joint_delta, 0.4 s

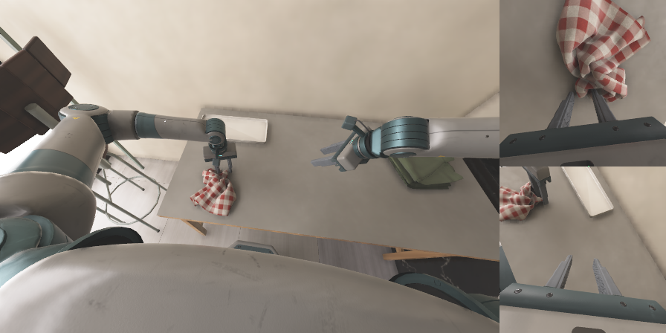R joints 102 58 -118 140 -126 53 -143, 497 -191 210, 38 32 -87, 81 -56 15, 51. L joints 68 40 -98 112 66 -77 -86, 502 183 19, 0 0 -100, -31 95 0, 43. Torso joints 697. Base. Head 8 58. Camera 123 9 697, 52 7 -85, 14 -99 0

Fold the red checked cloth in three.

L498499499497497502499500 B500500500
